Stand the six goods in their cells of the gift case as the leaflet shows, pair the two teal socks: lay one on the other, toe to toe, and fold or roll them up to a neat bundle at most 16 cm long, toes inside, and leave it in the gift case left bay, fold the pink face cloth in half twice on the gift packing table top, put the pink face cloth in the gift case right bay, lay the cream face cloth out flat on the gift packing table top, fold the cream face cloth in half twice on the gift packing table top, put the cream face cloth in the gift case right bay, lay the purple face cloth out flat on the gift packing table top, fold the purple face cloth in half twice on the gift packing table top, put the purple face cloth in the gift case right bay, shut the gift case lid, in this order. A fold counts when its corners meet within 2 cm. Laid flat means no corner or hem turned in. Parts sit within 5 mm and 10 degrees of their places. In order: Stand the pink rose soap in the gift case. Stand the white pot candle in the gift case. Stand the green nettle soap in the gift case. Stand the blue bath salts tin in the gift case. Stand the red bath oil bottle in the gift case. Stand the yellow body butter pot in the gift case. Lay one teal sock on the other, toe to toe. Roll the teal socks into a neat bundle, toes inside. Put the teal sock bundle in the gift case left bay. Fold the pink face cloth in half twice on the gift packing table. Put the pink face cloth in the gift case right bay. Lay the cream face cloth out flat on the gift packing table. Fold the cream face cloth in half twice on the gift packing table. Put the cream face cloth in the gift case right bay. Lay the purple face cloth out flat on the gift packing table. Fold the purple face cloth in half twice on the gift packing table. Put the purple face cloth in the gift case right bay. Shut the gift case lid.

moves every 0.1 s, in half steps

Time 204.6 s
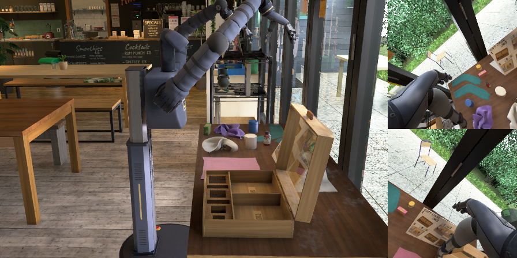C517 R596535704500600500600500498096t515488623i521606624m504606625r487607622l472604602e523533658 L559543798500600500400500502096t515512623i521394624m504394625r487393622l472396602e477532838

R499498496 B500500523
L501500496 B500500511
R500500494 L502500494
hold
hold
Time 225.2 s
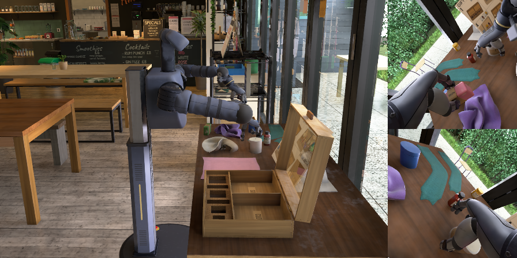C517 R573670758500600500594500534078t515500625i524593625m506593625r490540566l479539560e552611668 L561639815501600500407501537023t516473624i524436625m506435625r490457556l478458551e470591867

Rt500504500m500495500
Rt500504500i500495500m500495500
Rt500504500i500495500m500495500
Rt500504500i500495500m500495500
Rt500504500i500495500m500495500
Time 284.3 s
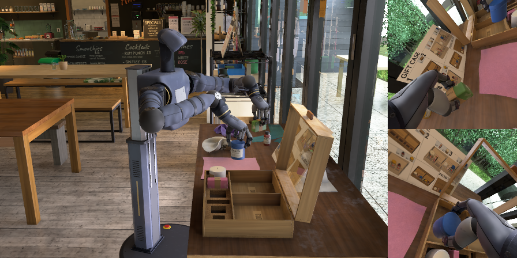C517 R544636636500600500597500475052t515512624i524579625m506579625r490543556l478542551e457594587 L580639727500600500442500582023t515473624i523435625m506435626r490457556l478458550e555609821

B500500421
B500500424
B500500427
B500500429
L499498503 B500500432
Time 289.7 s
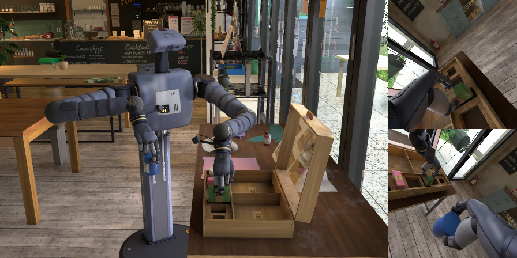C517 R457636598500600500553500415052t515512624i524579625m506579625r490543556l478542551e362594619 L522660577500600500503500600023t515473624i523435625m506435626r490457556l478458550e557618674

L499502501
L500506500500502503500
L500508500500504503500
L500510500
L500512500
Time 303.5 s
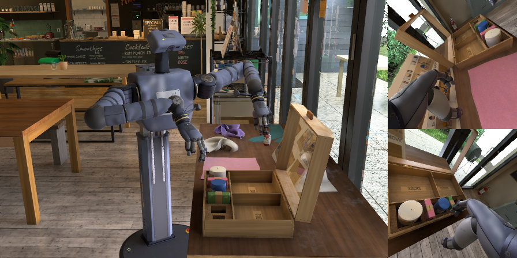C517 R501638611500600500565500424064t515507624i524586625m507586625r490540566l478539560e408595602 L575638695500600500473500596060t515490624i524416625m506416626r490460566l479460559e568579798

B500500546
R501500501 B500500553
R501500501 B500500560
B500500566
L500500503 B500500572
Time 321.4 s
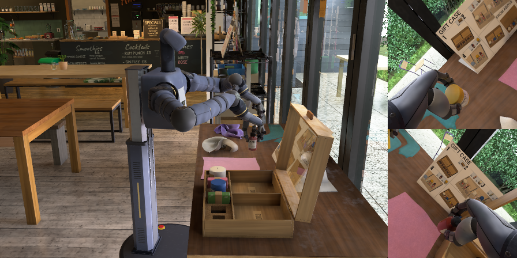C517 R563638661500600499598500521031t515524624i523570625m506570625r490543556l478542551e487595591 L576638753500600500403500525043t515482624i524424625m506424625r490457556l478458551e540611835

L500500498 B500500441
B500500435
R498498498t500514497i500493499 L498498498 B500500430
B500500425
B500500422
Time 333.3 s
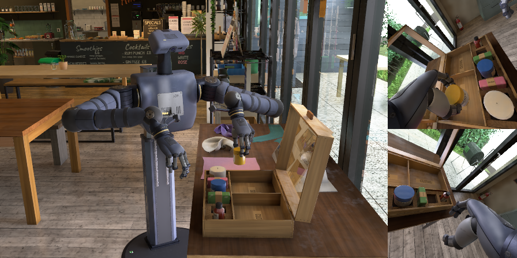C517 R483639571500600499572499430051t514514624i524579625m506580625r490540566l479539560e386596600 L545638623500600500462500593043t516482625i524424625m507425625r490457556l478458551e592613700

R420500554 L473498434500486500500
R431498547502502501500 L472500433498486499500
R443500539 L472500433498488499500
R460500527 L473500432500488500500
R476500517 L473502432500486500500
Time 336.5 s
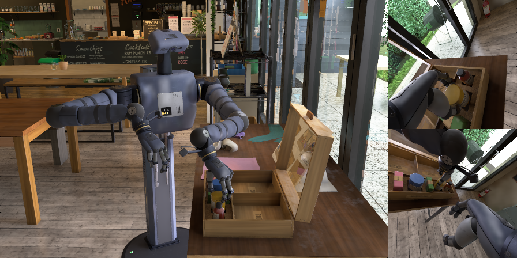C517 R465638584500600500571500430051t514514624i524579625m506580625r490540566l479539560e367595610 L520659563501600498429502570043t515482624i524424625m507425625r490457556l478458551e545615651

L500512503
L500514500
L499516502
L499516502
L500512500
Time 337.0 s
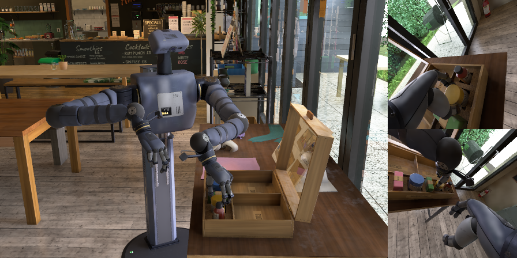C517 R465638584500600500571500430051t514514624i524579625m506580625r490540566l479539560e367595610 L520663564501600498429502570043t515482624i524424625m507425625r490457556l478458551e545618652

L500508500
L500504500
L500502500
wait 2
Lt501493499i500504499m500503499
Lt500501500i500501500m500501500
Lt500502500i500498500m500499500
Lt500503500i500497500m500497500
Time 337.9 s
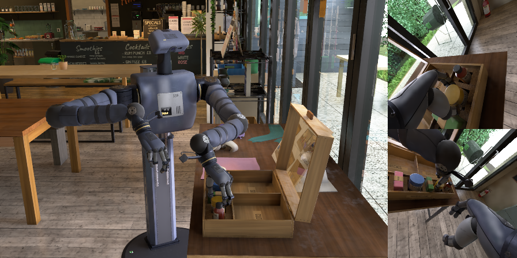C517 R465638584500600500571500430051t514514624i524579625m506580625r490540566l479539560e367595610 L520664564501600498429502570045t515484624i524423625m507424625r490457556l478458551e545618652

Lt500503500i500496500m500496500
Lt500505500i500496500m500495500r500501502l500501501
Lt500504500r500503503l500502505
Lr500502506l500501504
Lr500501504l501502504
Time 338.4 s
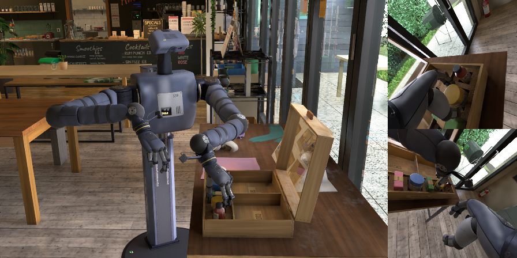C517 R465638584500600500571500430051t514514624i524579625m506580625r490540566l479539560e367595610 L520664564501600498429502570055t515489624i524418625m507418625r490460560l478460555e545618652

Lr500500503l501501504
Lr500500502l501501504
Lr500500502l500499503
Lr500500502l500500502
Lr500500502
Lr500500502
Lr500500502
hold
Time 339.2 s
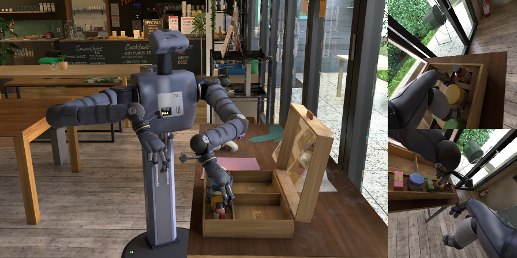C517 R465638584500600500571500430051t514514624i524579625m506580625r490540566l479539560e367595610 L520664564501600498429502570055t515489624i524418625m507418625r490460566l478461560e545618652

L500500500
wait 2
L500488500
L500474500
L500456500
L499444502
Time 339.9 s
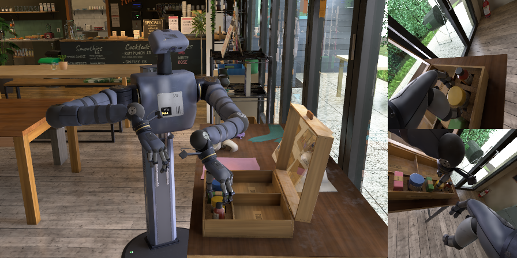C517 R465638584500600500571500430051t514514624i524579625m506580625r490540566l479539560e367595610 L520659563501600498429502570055t515489624i524418625m507418625r490460566l479461560e545616651

L500430503
L504422508
L513432526500506500500e538470510
L525450549501514498500
L535472565503518500500
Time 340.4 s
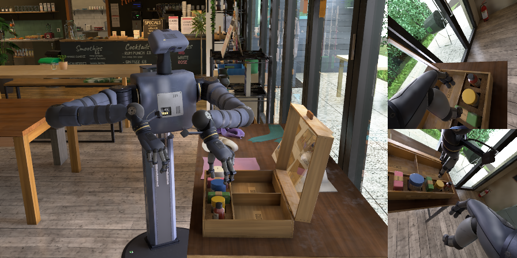C517 R465638584500600500571500430051t514514624i524579625m506580625r490540566l479539560e367595610 L522643567501600498431502573055t515489624i524418625m507418625r490460566l479461560e553609653

L537488574502520501500
L538496577502522501500
L538498577503522500500
L538500577503522500500e572508569
L539500578502522501500e567504573
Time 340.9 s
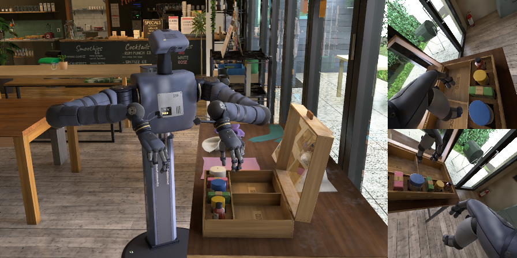C517 R465638584500600500571500430051t514514624i524579625m506580625r490540566l479539560e367595610 L533639589501600498448502586055t515489624i524418625m507418625r490460566l479461560e573612669

L539500578503522503500e562504576
L538498577503520500500e556500577
L538498577503520500500
L536498576502522501500
L537496574502522501500
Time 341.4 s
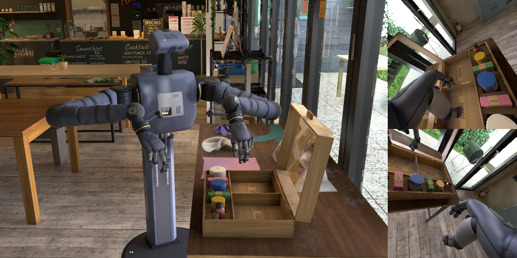C517 R465638584500600500571500430051t514514624i524579625m506580625r490540566l479539560e367595610 L543639610500600499466501594055t515489624i524418625m507418625r490460566l479461560e589613691

L537498574503520500500
L532498565502518501500
L525498551502514501500
L518498535502510501500
L511500522502506501500
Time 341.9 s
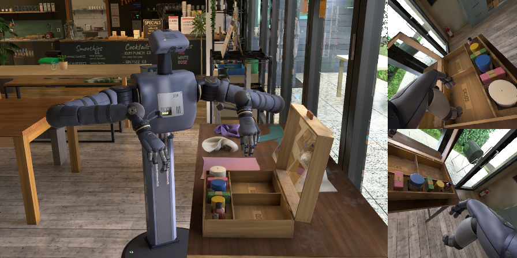C517 R465638584500600500571500430051t514514624i524579625m506580625r490540566l479539560e367595610 L551638626500600500481500598055t515489624i524418625m507418625r490460566l479461560e596610712

L505500509
hold
L500500500
hold
B500500499
B500500493
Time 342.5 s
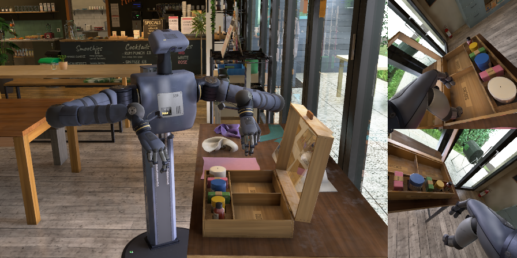C517 R465638584500600500571500429051t514514624i524579625m506580625r490540566l479539560e367595610 L552638627500600500482500598055t515489624i524418625m507418625r490460566l479461560e596610713

B500500480
B500500465
R496500499 L497498498 B500500452
L497498498501502498500 B500500442
R496500499 L496500499 B500500434
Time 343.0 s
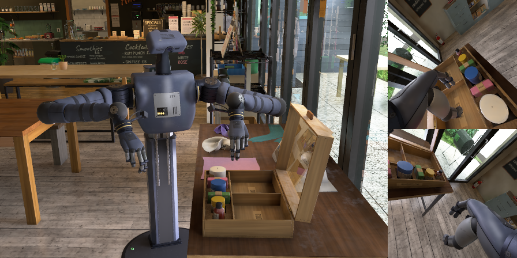C517 R442638584500600500558500419051t514514624i524579625m506580625r490540566l479539560e353595624 L536638613500600501499499600055t515489624i524418625m507418625r490460566l479461560e594610694

R497500501500502500500 L497500501 B500500429
B500500426
B500500427
B500500430
B500500437
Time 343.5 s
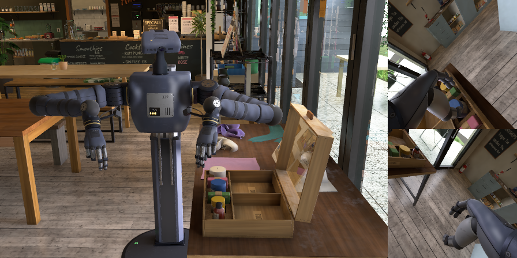C517 R407638593500600500534500406051t514514624i524579625m506580625r490540566l479539560e331595656 L504638596500600501526499596055t515489624i524418625m507418625r490460566l479461560e582610658

B500500445
L502500500 B500500457
B500500470
R504498499 L504500501 B500500484
R506498499500498500500 B498500495
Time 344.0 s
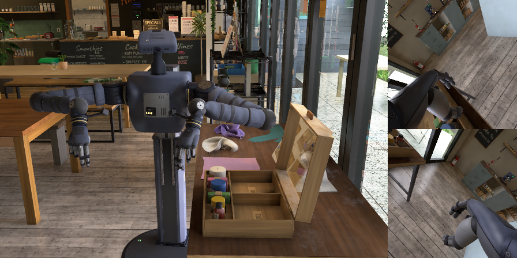C517 R392638600500600500522500402051t514514624i524579625m506580625r490540566l479539560e324595675 L489638591501600501538499593055t515489624i524418625m507418625r490460566l479461560e573610640

L504500500 B490500500
B479500501
B468500501
B458500500
B449500500
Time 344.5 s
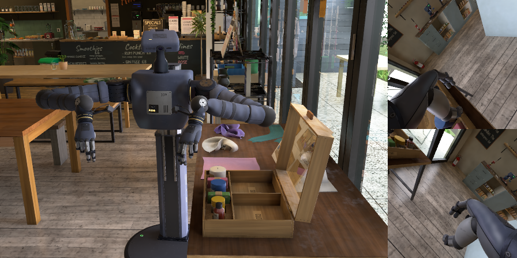C517 R395638613500600500523500403051t514514624i524579625m506580625r490540566l479539560e325595687 L491638604500600501538499593055t515489624i524418625m507418625r490460566l479461560e574610654

B443500500
B438500500
R500500502 B435500500
B433500500
B434500500
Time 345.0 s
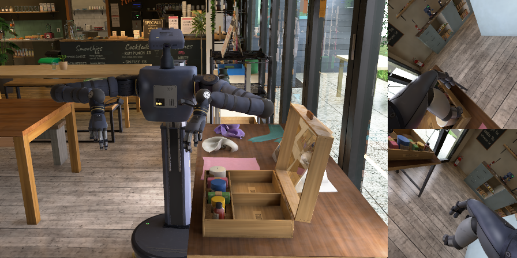C517 R399638651500600500523500403051t514514624i524579625m506580625r490540566l479539560e330595721 L496638641500600501538499593055t515489624i524418625m507418625r490460566l479461560e579610687

B436500500
R500500498 B441500500
B448500500
B456500500
B464500500
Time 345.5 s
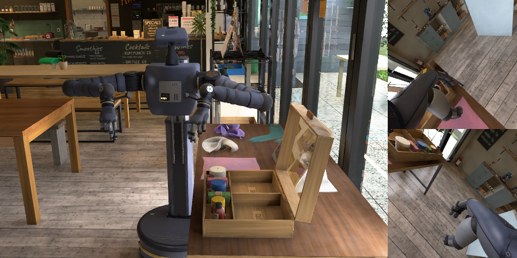C517 R403638677500600500523500403051t514514624i524579625m506580625r490540566l479539560e334595751 L500638668500600500538500593055t515489624i524418625m507418625r490460566l479461560e583610717

B475500500
B486500500
B496500501
B500500507
B501500515
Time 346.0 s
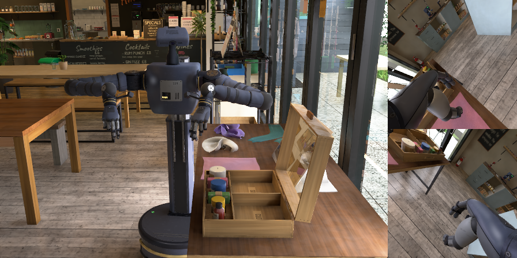C517 R405639683500600500524500403051t514514624i524579625m506580625r490540566l479539560e335595757 L502638675501600501536499593055t515489624i524418625m507418625r490460566l479461560e584610725

B500500524
L503498505498498502500 B500500532
R504498501 B500500541
L502500500500500500500 B500500548
L502502498 B500500554
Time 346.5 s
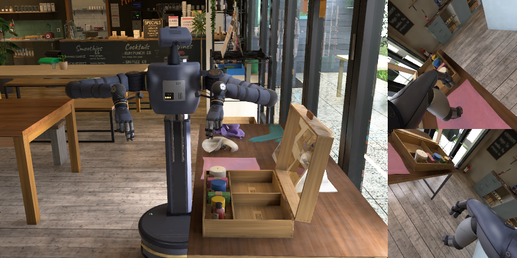C517 R423638675500600500538500407051t514514624i524579625m506580625r490540566l479539560e342595740 L520638681500600500522500598055t515489624i524418625m507418625r490460566l479461560e593610741

B500500560
B500500566
B500500571
R502500501 B500500575
B500500578
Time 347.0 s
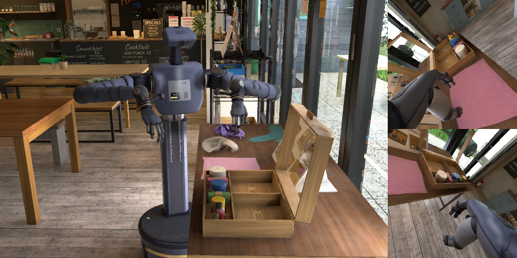C517 R458638668500600500561500421051t514514624i524579625m506580625r490540566l479539560e361595710 L550638699500600500496500600055t515489624i524418625m507418625r490460566l479461560e604610775

B500500580
B500500582
L500498503 B500500583
B500500582
B500500581
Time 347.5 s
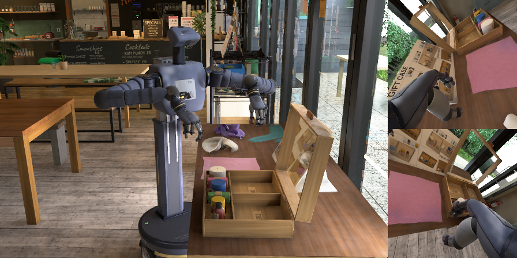C517 R499638671500600500582500443051t514514624i524579625m506580625r490540566l479539560e394595682 L577638729500600500466500594055t515489624i524418625m507418625r490460566l479461560e606610818

B500500579
B500500577
B500500573
B500500568
L499500498 B500500562
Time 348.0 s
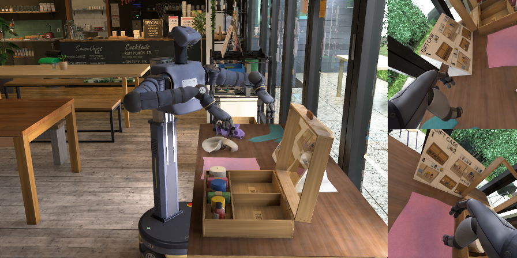C517 R534638684500600500595500468051t514514624i524579625m506580625r490540566l479539560e431595666 L593638762500600500441500581055t515489624i524418625m507418625r490460566l479461560e596610856

B500500556
B500500550
B500500543
R497500499 B500500535
B500500527
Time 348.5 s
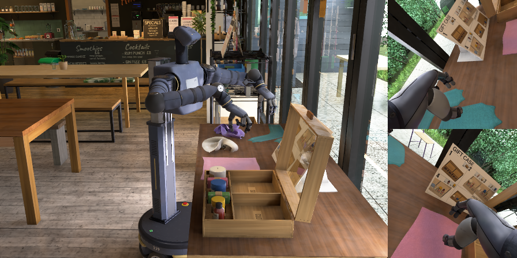C517 R552638697500600500599500484051t514514624i524579625m506580625r490540566l479539560e456595661 L598638783500600500429500570055t515489624i524418625m507418625r490460566l479461560e584610877

L499500498 B500500519
B500500510
R498500499 L499500496
hold
hold
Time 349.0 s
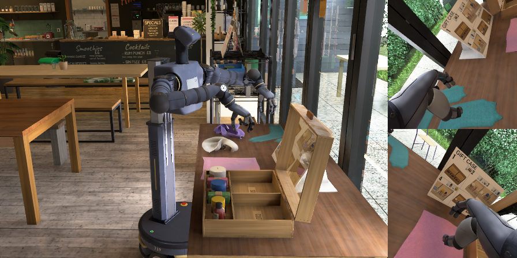C517 R554638699500600500599500486051t514514624i524579625m506580625r490540566l479539560e460595661 L598638786500600500427500568055t515489624i524418625m507418625r490460566l479461560e581610881

hold
hold
Ri500501500m500501500 L509502510500502500500t500497500i500501500m500501500
R500500502 L517504520500506500500t501492500i499504500m500503500r500500498l500499499
R507500511500498500500 L529508534500508500500t500497500i500502500m500501500r499500500l501500500
R516502523500494500500 L540510546500512500500t500501500r500500501
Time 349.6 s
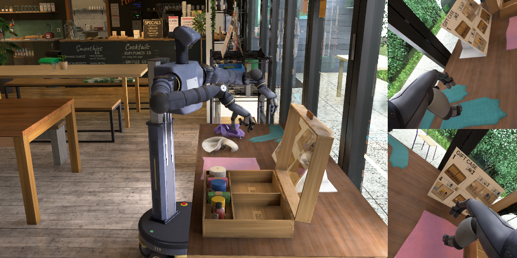C517 R555638699500600500599500487051t514514624i524580625m506580625r490540566l479539560e461596661 L602639789500600500429500571048t515484624i524421625m507420625r490460565l479461559e579609886

R528504536500492500500 L552512559500516500500i500499500r500500501l500500501
R537508550500488500500 L558514566500518500500t500502500
R547510563500484500500 L561516569498518500500
R553510571500482500500 L561516569498518500500
R554510575500482500500e584504524 L561516569500518500500
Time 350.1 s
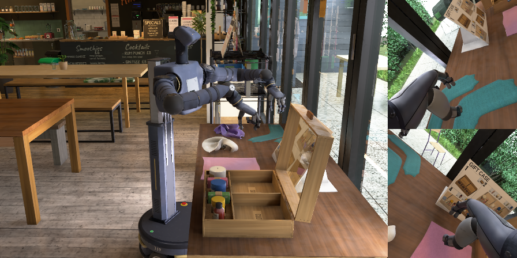C517 R566640714500600500600500499052t514514624i524580625m506580625r490540566l479539560e478598664 L617643807500600500442500581052t515487624i524420625m507420625r490460566l478461560e570605899

R554510575500484500500e583502529 L560516567500518500500
R554510575500484498500e578502530 L560514567500518498500
R555510573500482498500 L561516569500518498500
R555508573500482500500 L561514569500518500500
R554510575502482500500 L560516567502518500500
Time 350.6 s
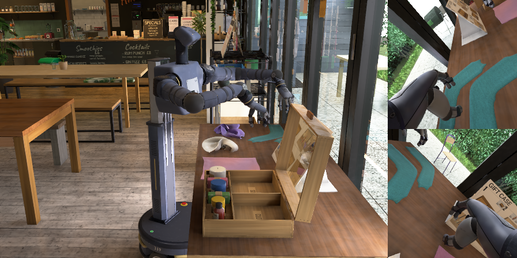C517 R581643734499600499599501516052t514514624i524580625m506580625r490540566l479539560e500599673 L634647826500600499456500590052t515487624i524420625m507420625r490460566l478461560e567604902

R554510575501482498500 L560518566502520500500
R553510573500482498500 L561522563500520500500
R553512573500482500500e563502556 L562538551500520498500e530518464
R554512575500482500500 L561554536501520498500
R555510573500482498500 L558564525502522500500
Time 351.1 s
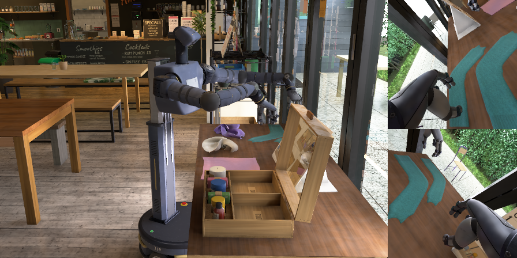C517 R596646755499600499595501532052t514514624i524580625m506580625r490540566l479539560e518600688 L650656840500600499473501596052t515487624i524420625m507420625r490460566l478461560e574609893

R555512573501482498500 L553570516502520500500
R556520568502484500500 L546564509502518500500
R555532563502486500500 L537552507501514498500
R552548553500488498500 L526534506501510498500
R548560546500490498500e530526569 L516520504502506500500
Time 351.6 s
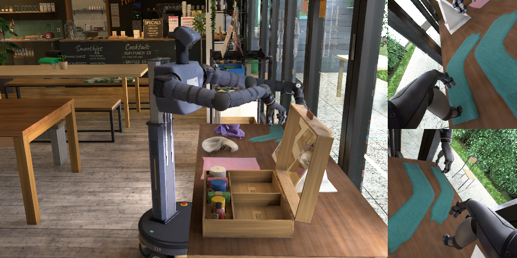C517 R609652771499600500589501545052t514514624i524580625m506580625r490540566l479539560e530606707 L661671843500600499488501599052t515487624i524420625m507420625r490460566l478461560e585614872

R549566539500492498500 L506510500
R548566535501492498500
R541558533501494498500
R533546527500494498500
R525534517
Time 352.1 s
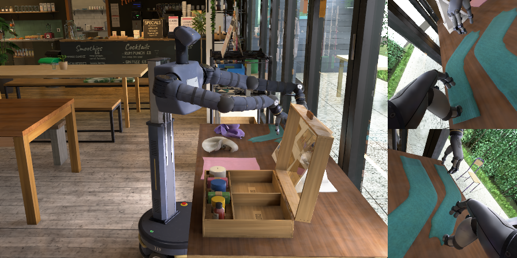C517 R622669782499600500585500552052t514514624i524580625m506580625r490540566l479539560e535613727 L662673843500600500490500599052t515487624i524420625m507420625r490460566l478461560e586613868

R515522509
R507510502
hold
hold
hold
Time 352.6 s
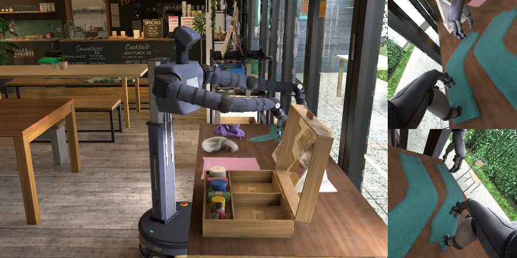C517 R625673783500600500585500553052t514514624i524580625m506580625r490540566l479539560e536615732 L662673843500600500490500599052t515487624i524420625m507420625r490460566l478461560e586613868

R500504500 L500504500
R500510500500498500500 L500510500
R500518500 L500518500
R500522500500500500500 L500522500
R498524500 L500524498
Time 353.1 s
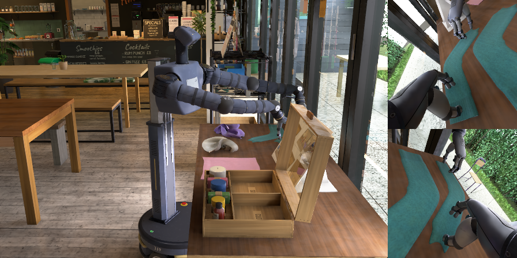C517 R625677784500600500585500553052t514514624i524580625m506580625r490540566l479539560e536616733 L662677843500600500490500599052t515487624i524420625m507420625r490460566l478461560e587614865

R498522499 L500522500
R500516500 L500516500
R500510500 L500510500
hold
hold
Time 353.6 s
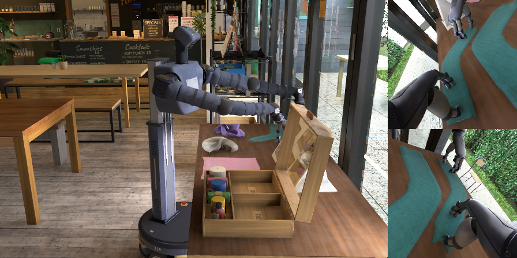C517 R625680784500600500585500553052t514514624i524580625m506580625r490540566l479539560e535618734 L662680843500600500490500599052t515487624i524420625m507420625r490460566l478461560e588614860

Lm500500501
hold
Rt501504500i500496500m500496500 Lt500496501i500504501m500503501
Rt501505500i500495500m500495500 Lt500495500m500505500
Lt500495500i500505500m500505500
Rt500504500i500496500m500495500 Lt500495500i500506500m500505500
Rt500504500i500496500m500495500 Lt500496500i500506500m500505500
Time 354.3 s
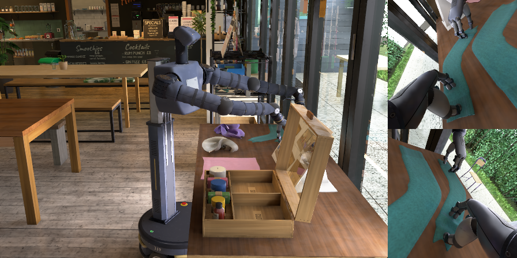C517 R625680784500600500585500553042t515518624i524576625m506576625r490540566l479539560e535618734 L662680843500600500490500599043t515482624i524425626m507424625r490460566l478461560e588614860

Ri500496500 Lt500496500i500505500m500505500
Rt500503500i500496500m500495500 Lt500496500i500507500m500505500
Rt500504500i500496500m500495500 Lt500496500i500507500m500505500
Ri500496500m500495500 Lt500496500i500507500m500505500
Rt500504500i500496500m500495500 Lt500495500i500507500m500505500
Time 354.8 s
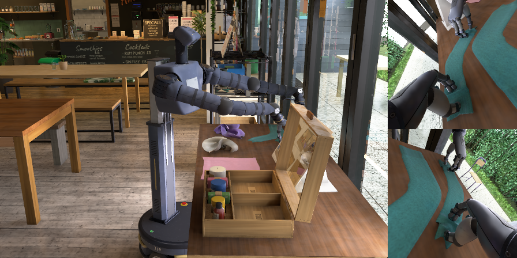C517 R625680784500600500585500553032t515523624i524570625m506569625r490540566l479539560e535618734 L662680843500600500490500599030t515477625i524433626m507431625r490460566l478461560e588614860

Rt500504500i500496500m500495500 Lt500495500i500508499m500506500
Rt500504500i500495500m500495500 Lt500495500i500508499m500506500
Rt500504500i500495500m500495500 Lt500495500i500508499m500506500
Rt500504500i499495500m500495500 Lt500495500i499507500m500506500
Rt500504500i499494500m500495500 Lt500495500i499506500m500506500
